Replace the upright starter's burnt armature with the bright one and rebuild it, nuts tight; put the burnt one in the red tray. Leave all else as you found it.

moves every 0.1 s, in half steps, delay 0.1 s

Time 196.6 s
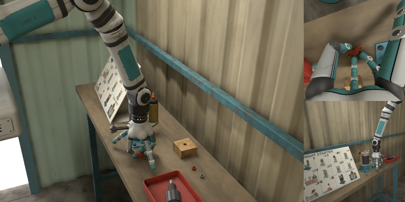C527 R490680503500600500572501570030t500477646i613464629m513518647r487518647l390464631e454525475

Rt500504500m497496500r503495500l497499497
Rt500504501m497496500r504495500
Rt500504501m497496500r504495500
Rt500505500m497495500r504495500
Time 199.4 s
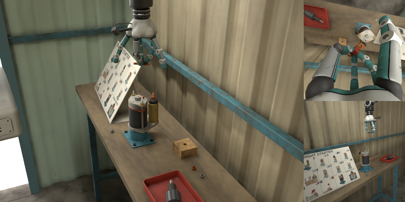C527 R494587519501600500534500594014t500484647i589471645m508512646r492512647l408470644e425481457

R514434561500470500500
R513474560499476502500
R512522552501476503500
R509566546502472501500
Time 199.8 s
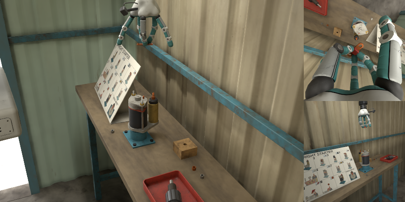C527 R497577532500600499513501599014t500484647i589471645m508512646r492512647l408470644e426485462

R508594536501470498500
R504608524501470498500
R503612514503470499500
R500614507503472499500
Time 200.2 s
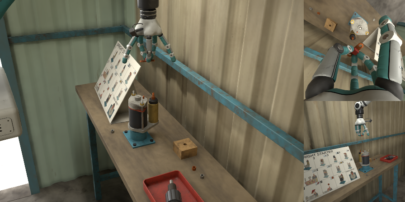C527 R498598540500600499490501600014t500484647i589471645m508512646r492512647l408470644e433495471

R501608503501476498500
R500598500501480498500
R498578499501486498500
R498556496
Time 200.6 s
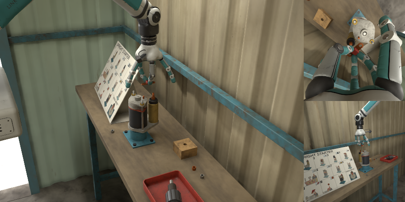C527 R499621542500600500473500596014t500484647i589471645m508512646r492512647l408470644e438505477

R498532496502498501500
R499512494
R500500496501500498500
R499496497
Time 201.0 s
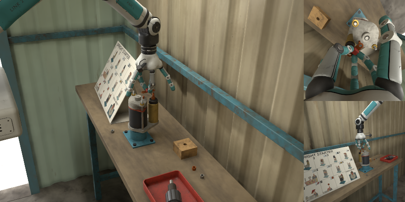C527 R499628541500600500471500596014t500484647i589471645m508512646r492512647l408470644e440509479

Ri500500499m497490494r504489494l501500500
hold
hold
Rm497491495l502500501
